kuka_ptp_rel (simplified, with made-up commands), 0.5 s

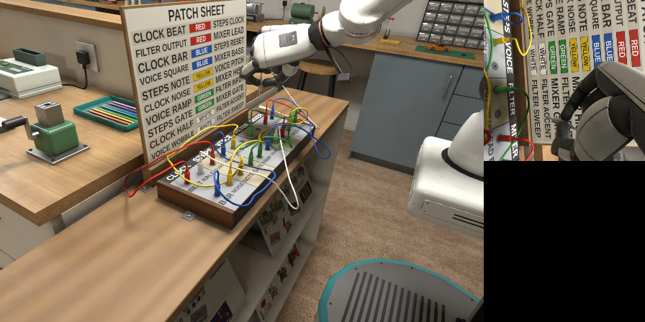R joints -15 -4 138 -140 19 88, 608 68 159, 50 -45 -74, 76 64 12, 0, tips 25 53 155, 26 78 157, 9 64 90, -15 61 80, -31 59 72. Torso joints 459. Base. Camera 245 830 421, 40 -76 -51, -87 -50 6

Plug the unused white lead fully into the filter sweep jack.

PTP_REL {A1 -0.43, A2 7.93, A3 -1.94, A4 0.58, A5 1.12, A6 -1.06}
SET_thumb({thumb_x -1.0, thumb_y -3.8, thumb_z 1.5})
SET_index({index_x -0.7, index_y 2.5, index_z 1.0})
